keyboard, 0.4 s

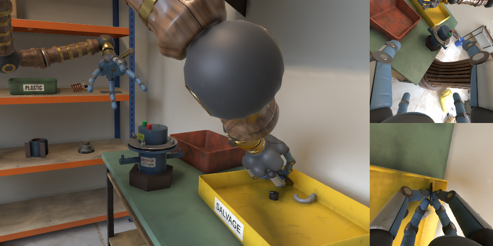R 308 342 846, 59 65 49, 80 -54 -25, 14, tips 0 -19 178, 12 0 179, -1 14 179, -17 -2 177. L -268 134 1191, 35 64 -68, 30 -76 -57, 195, tips 0 110 179, 110 0 179, 0 -110 179, -110 0 179. Base. Camera 401, 1 22 98, 100 -4 0

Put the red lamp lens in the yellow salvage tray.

R> a1 r2 s1 z15 thumb 0 -1 1 index 7 0 0 middle 0 4 0 ring -3 2 1
